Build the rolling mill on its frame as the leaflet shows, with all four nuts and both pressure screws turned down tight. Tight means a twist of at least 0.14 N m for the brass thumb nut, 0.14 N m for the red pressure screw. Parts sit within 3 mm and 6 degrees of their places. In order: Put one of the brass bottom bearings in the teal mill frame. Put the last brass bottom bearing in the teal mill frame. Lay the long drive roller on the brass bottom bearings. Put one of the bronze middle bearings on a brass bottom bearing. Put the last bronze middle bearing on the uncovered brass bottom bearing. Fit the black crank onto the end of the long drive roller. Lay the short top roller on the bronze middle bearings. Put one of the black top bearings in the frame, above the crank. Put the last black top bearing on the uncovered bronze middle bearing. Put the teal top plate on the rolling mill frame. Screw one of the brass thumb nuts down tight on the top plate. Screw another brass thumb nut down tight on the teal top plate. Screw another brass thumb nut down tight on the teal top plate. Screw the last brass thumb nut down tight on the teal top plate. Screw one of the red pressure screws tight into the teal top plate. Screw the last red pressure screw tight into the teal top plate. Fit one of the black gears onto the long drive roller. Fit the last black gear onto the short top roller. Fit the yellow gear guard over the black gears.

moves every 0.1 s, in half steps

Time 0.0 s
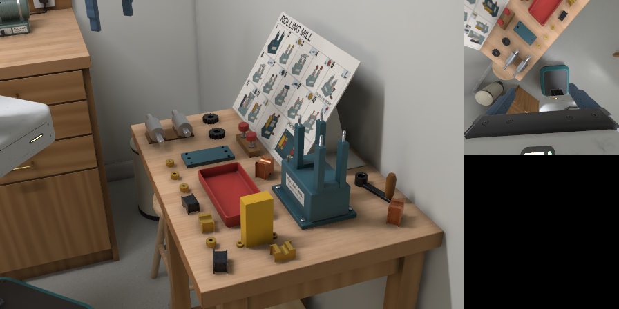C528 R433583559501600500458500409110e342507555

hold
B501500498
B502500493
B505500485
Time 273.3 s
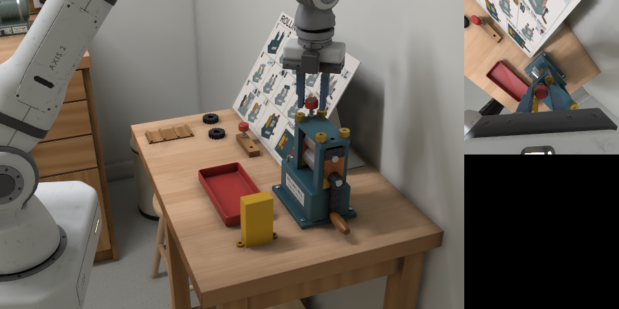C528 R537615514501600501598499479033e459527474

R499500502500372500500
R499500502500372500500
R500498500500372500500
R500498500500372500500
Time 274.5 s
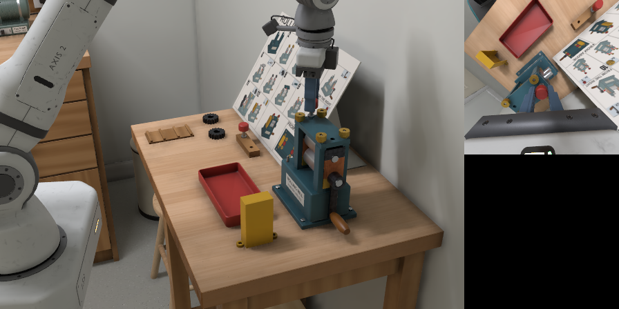C528 R537615514500600500541499591025e459527474

R500500500500628500500
R500500500500628500500
R500500500500628500500
R501500498500628500500
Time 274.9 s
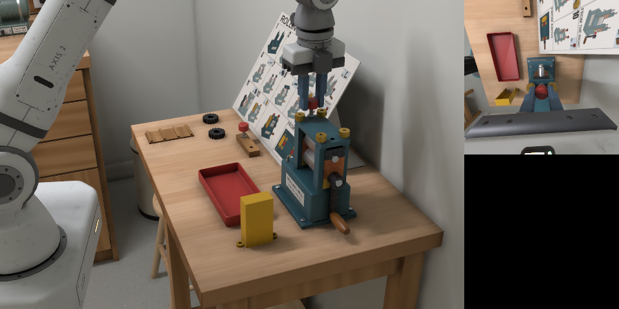C528 R537615514501600500597499526025e459527474

R501500498500628500500
R501500498500628500500
R501500498500628500500
R500500500500628500500
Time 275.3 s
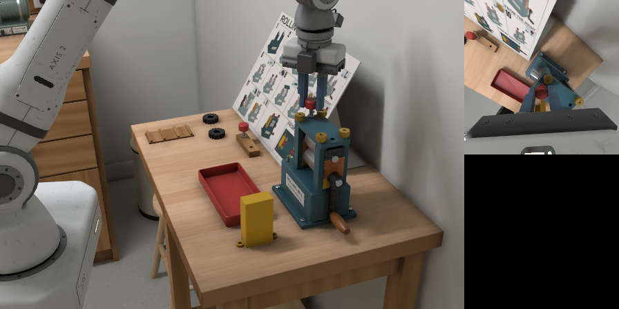C528 R537615514501600500580499441025e459527474

R498500499500628500500
R498500499500628500500
R498500499500628500500
R498500499500628500500
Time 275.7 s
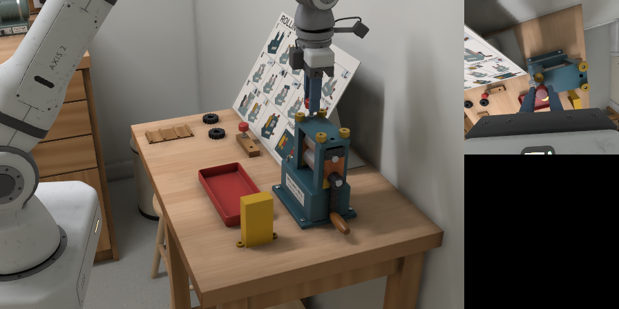C528 R537615514501600500504500400025e459527474

R498500499500628500500
R498500499500628500500
R498500499500628500500
R498500499500628500500
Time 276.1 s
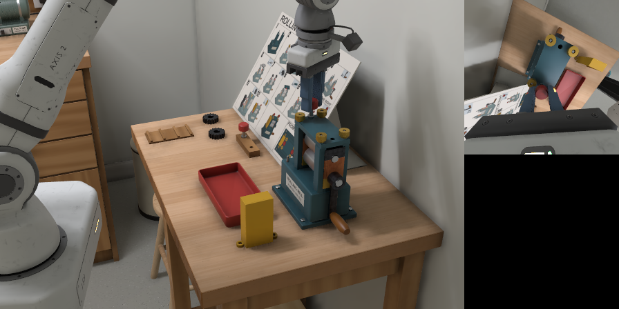C528 R537615514501600500425500434025e459527474

R498500499500628500500
R498500499500628500500
R500500500500628500500
R500500500500628500500
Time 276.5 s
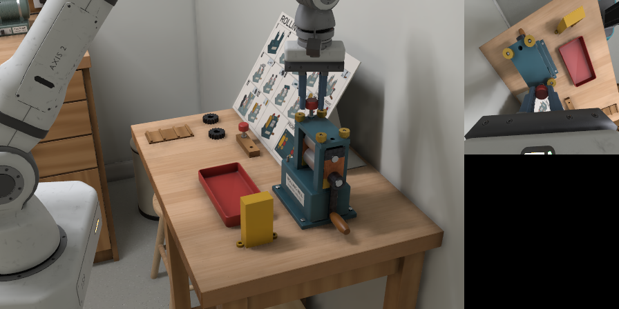C528 R537615514500600500402500518025e459527474

R500500500500628500500
R500500500500620500500
R500500500500578500500
hold
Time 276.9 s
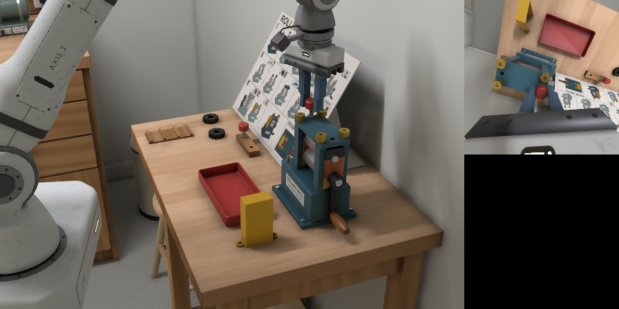C528 R537615514500600500434500575025e459527474

hold
R500500500500500500500
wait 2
R500500500500450500510
R500500500500400500508
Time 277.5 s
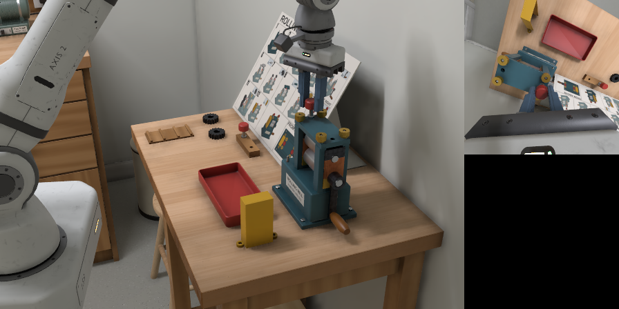C528 R537615514500600500420500560028e459527474

R500500500500374500500
R500498500500374500500
R500498500500372500500
R500498500500372500500
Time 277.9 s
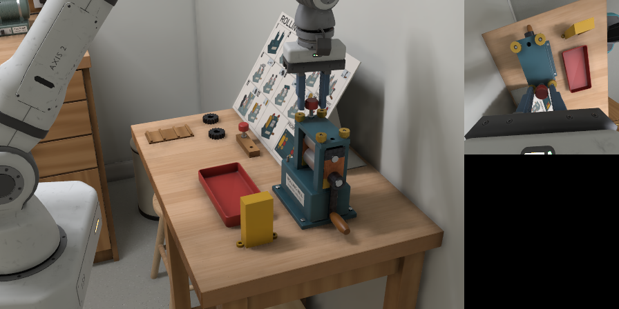C528 R537615514501600500403501476033e459527474

R500500500500372500500
R500500500500372500500
R500500500500372500500
R500500500500372500500
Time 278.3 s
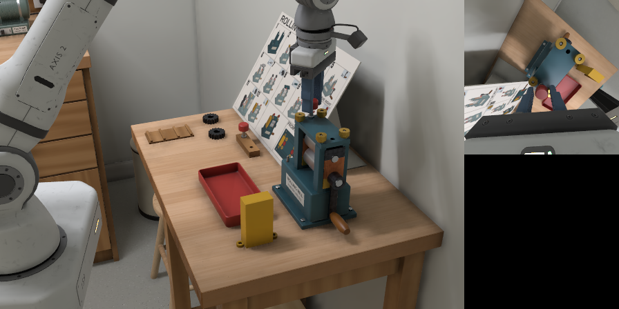C528 R537615514501600500448500414033e459527474

R498500499500374500500
R498498499500374500500
R500498500500372500500
R500500500500372500500
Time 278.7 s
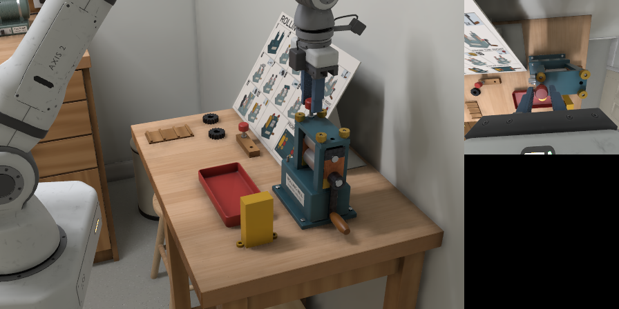C528 R537615514501600501545500411033e459527474

R500500500500372500500
R500500500500372500500
R500498500498372499500
R500500500498372499500
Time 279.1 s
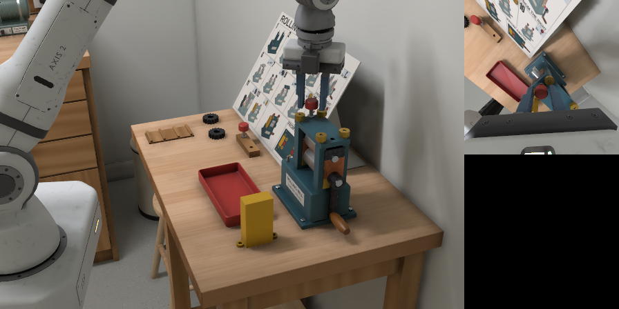C528 R537615514501600501595499468033e459527474

R499500502500372500500
R499500502500372500500
R500500500500374500500
R500500500500374500500
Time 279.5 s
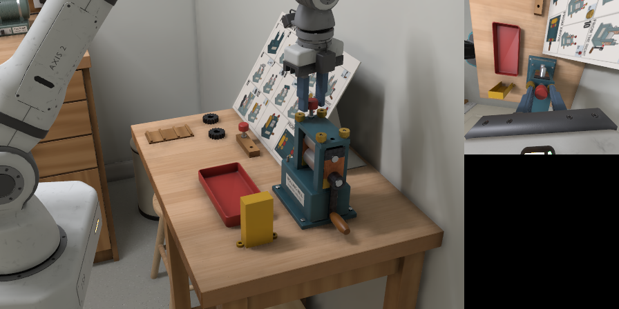C528 R537615514501600501584499554033e459527474

R500498500500372500500
R500500500500372500468
R498500499498372499500
R498500499500388500500
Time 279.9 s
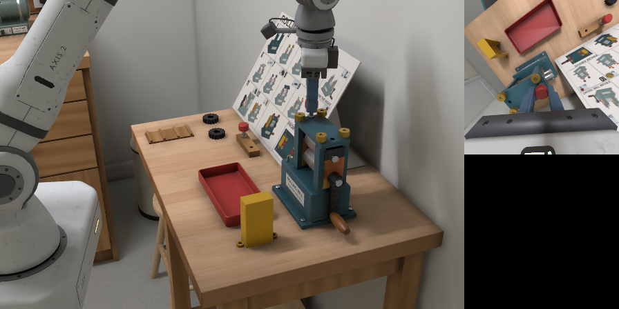C528 R537615514501600500500500600025e459527474

R500498500500472500500
R500498500500564500500
R500498500500616500500
R500498500500626500500
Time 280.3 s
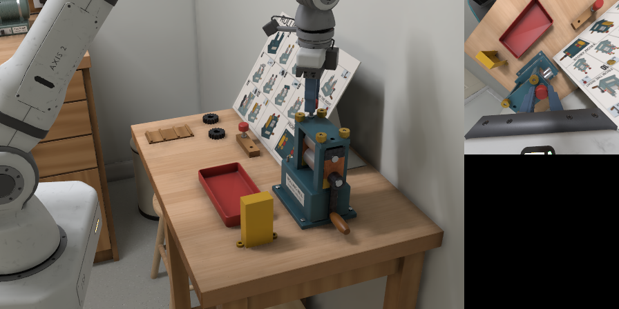C528 R537615514500600500541500591024e459527474

R500498500500628500500
R500498500500628500500
R500498500500628500500
R500498500500628500500
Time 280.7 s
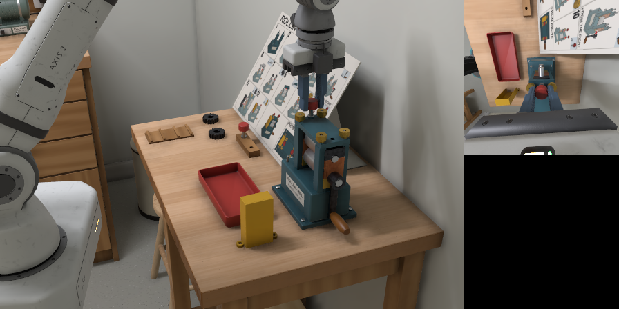C528 R537615514500600500593499536024e459527474

R500498500500628500500
R500498500500628500500
R500498500500628500500
R500498500500628500500
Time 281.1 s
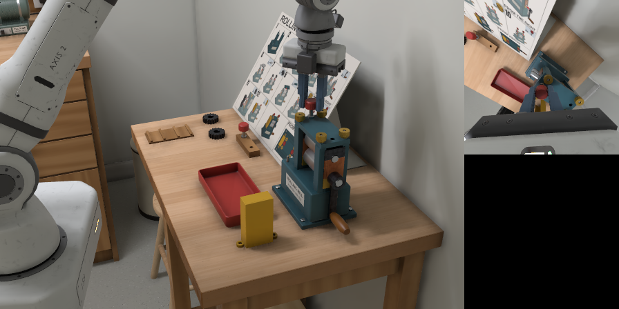C528 R537615514501600500587500450024e459527474

R500498500500628500500
R500498500500628500500
R500498500500628500500
R500498500500628500500
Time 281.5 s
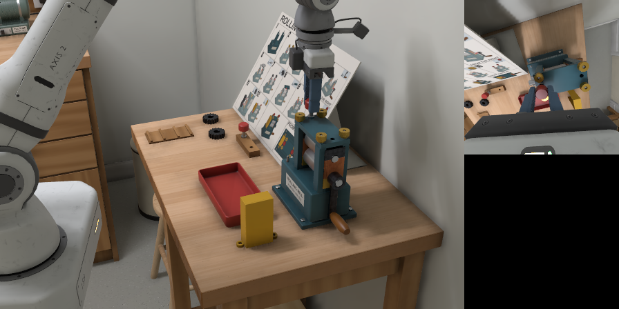C528 R537615514501600500504500400024e459527474

R500498500500628500500
R500498500500628500500
R500498500500628500500
R500498500500628500500
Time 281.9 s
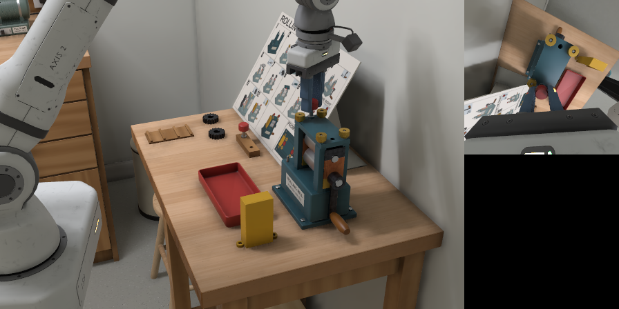C528 R537615514501600500432501426024e459527474

R500498500500628500500
R500498500500628500500
R500498500500628500500
R500498500500626500500
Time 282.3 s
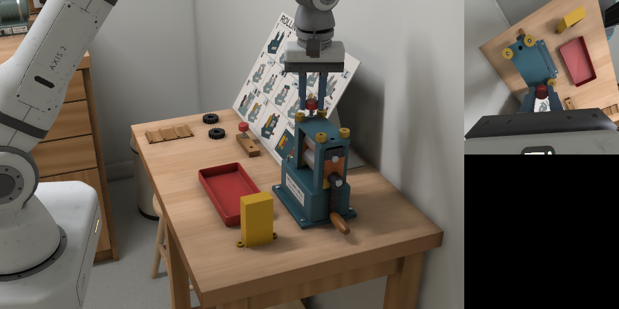C528 R537615514501600500402501518024e459527474

R500498500500628500500
R500498500500612500510
R500498500500528500508
R500498500500436500500
